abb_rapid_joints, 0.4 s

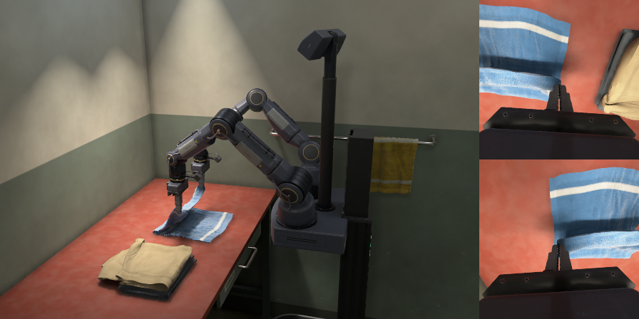R joints -8 50 5 80 -29 57 29, 555 -115 962, 3 0 -100, 0 100 0, 3. L joints -10 48 -3 80 -22 55 22, 559 140 963, 3 0 -100, 0 100 0, 3. Torso joints 583. Base. Camera -207 1784 1768, 27 -91 -32, -96 -28 -2
T_ROB_R: MoveAbsJ [-8.3,49.6,5.3,80.4,-29.3,56.5,29.2], vmax, fine, tool0;
T_ROB_R: g_MoveTo 3.0;
T_ROB_L: MoveAbsJ [-10.3,48.4,-2.5,80.4,-22.2,54.7,22.0], vmax, fine, tool0;
T_ROB_L: g_MoveTo 2.9;
Set_torso [582.8];
Set_base [0.0,0.0,0.0];

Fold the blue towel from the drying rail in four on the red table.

T_ROB_R: MoveAbsJ [-9.2,48.3,3.0,93.9,-31.2,46.3,34.6], vmax, fine, tool0;
T_ROB_R: g_MoveTo 4.6;
T_ROB_L: MoveAbsJ [-11.2,46.8,-4.8,94.3,-24.1,44.1,26.1], vmax, fine, tool0;
T_ROB_L: g_MoveTo 4.7;
